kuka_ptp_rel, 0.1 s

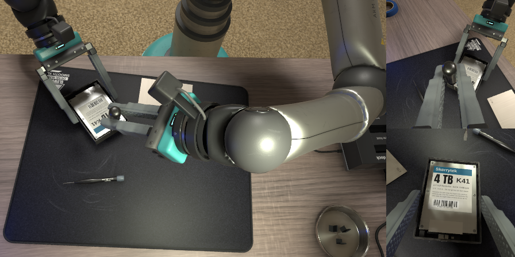R joints 64 39 -83 97 -87 41 -32, 434 37 23, 13 72 -68, 98 -19 -1, 80. L joints 51 53 -34 95 106 -77 142, 466 141 184, 21 -77 -61, -94 -33 10, 14. Torso joints 131. Camera 584 301 632, -38 -13 -92, -63 76 16

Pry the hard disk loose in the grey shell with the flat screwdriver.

R: PTP_REL {A1 -0.04, A2 -0.03, A3 0.01, A4 -0.05, A5 0.03, A6 -0.01, A7 -0.06}
R: GRIP(40.0)
L: GRIP(0.0)
